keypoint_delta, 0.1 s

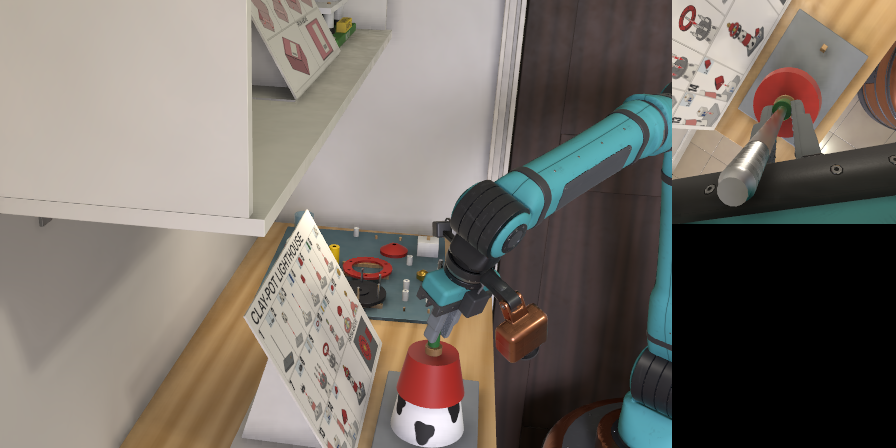R 172 605 1094, -21 93 30, 81 -1 59, 16. Camera 1557, 1 37 93, 100 -3 0

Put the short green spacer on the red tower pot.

R500503501492501493509501506
